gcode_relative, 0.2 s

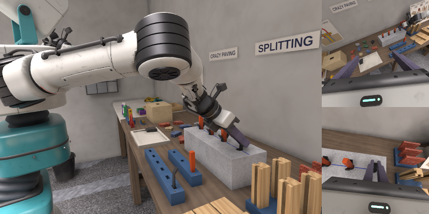R 645 -356 136, 68 -19 -71, -28 -96 -1, 13. L 348 256 433, 69 -42 -59, -55 -83 -5, 128. Base. Camera 71 -738 399, 53 83 -19, 83 -55 -7

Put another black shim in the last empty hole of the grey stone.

T1 G91 G1 X0.9 Y-0.2 Z-1.7 A0.0 B0.0 C0.0 S8.4
